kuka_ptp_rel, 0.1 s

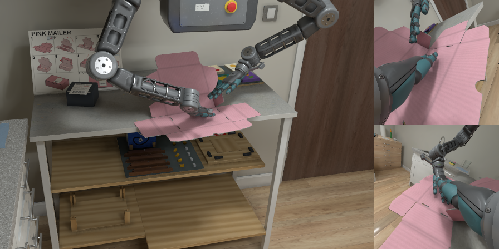R joints 9 70 -80 126 83 -38 -69, 54 -158 960, -30 8 -95, -25 95 16, 30, tips 55 104 74, 27 143 97, 5 154 102, -18 146 97. L joints -27 33 -82 104 -70 -54 81, -15 2 878, 9 -6 -99, -83 54 -10, 30, tips 56 -104 74, 27 -143 97, 4 -155 100, -18 -145 98. Torso joints 754. Base. Camera -1503 495 1732, 85 -25 -47, -26 -96 4

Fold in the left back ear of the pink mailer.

R: PTP_REL {A1 -0.01, A2 -0.05, A3 0.01, A4 -0.06, A5 0.00, A6 0.00, A7 -0.01}
R: GRIP(30.0)
L: GRIP(15.2)
L: SET_middle({middle_x 0.5, middle_y 1.2, middle_z 1.0})
